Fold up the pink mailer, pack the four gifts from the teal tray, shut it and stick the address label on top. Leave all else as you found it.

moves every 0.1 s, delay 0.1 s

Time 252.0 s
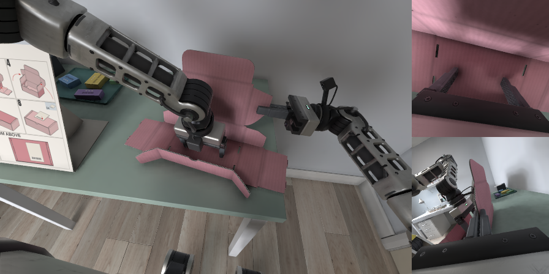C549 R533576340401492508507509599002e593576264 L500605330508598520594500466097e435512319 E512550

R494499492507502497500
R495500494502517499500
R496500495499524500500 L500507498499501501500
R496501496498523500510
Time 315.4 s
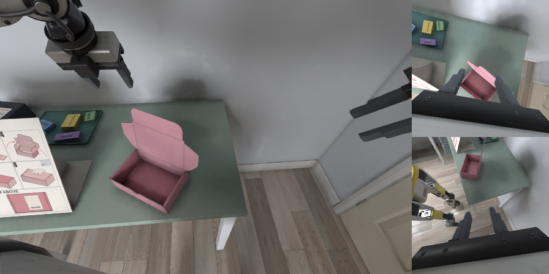C549 R569559309439577518509484598040e628539234 L446562347499592538600500503068e386514288 E512550

B484501431
B484502427
B483502424
R500500500 B483501421
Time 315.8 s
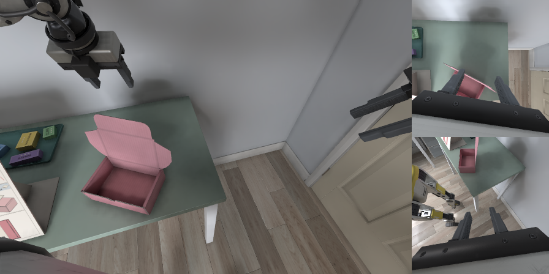C549 R569559309439577518509484598040e628539234 L446562347498592538600500503068e386514288 E512550

B482501419
B481501417
B481501416
R500500500500501500500 B481502415
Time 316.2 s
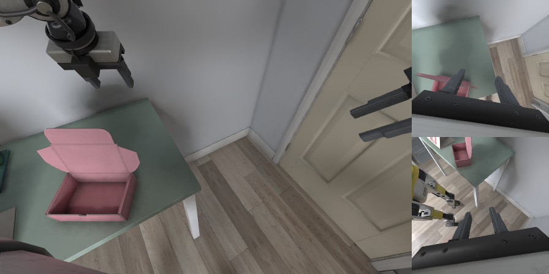C549 R569559309439577518509484598040e628539234 L446562347498592538600500503068e386514289 E512550

B481502415
R500500500500500500500 B481502415
B482501416
B482501418
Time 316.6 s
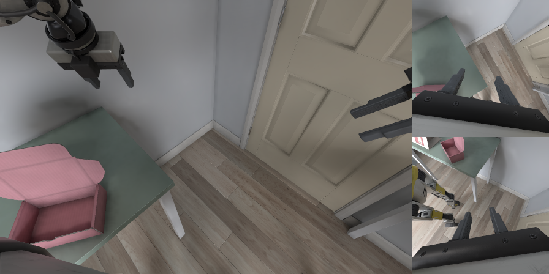C549 R570559309439577519510484598040e628539234 L446562347498592538600500503068e386514289 E512550

B482501420
B482501423
B483501426
B485501430
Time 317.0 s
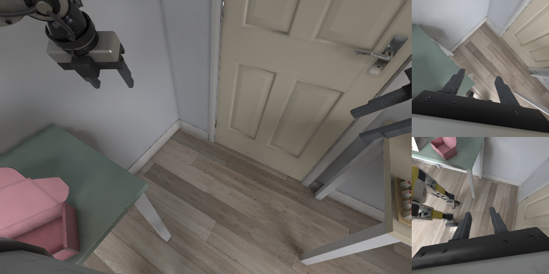C549 R570559309439577519510484598040e628539234 L446562347498592538600500503068e386514289 E512550

R499500500 B486501434
B486501439
B487501444
L499499499 B489501450
